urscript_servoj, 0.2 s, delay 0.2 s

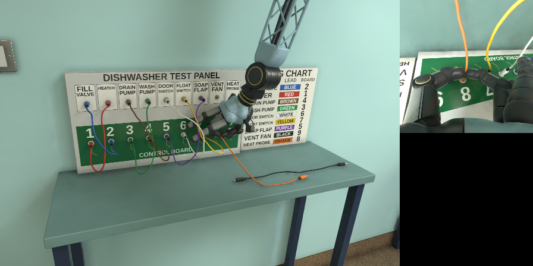R joints 17 56 11 113 -12 -19 -75, 777 -49 100, 54 10 -84, 20 95 24, 0, tips 0 -14 158, 30 113 166, 0 7 160, -30 113 166. Torso joints 705. Camera 117 626 450, 70 -62 -34, -65 -76 3
servoj([0.2886, 0.9770, 0.1840, 1.9656, -0.2016, -0.3358, -1.3112])
rq_move(255)
set_thumb([0.000, -0.014, 0.158])
set_index([0.030, 0.113, 0.166])
set_middle([0.000, 0.007, 0.160])
set_ring([-0.030, 0.113, 0.166])
set_torso([0.705])

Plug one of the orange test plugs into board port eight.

servoj([0.2891, 0.9766, 0.1846, 1.9665, -0.2026, -0.3348, -1.3112])
rq_move(214)
set_thumb([0.000, -0.024, 0.158])
set_index([0.030, 0.124, 0.157])
set_middle([0.000, 0.023, 0.160])
set_ring([-0.030, 0.124, 0.156])
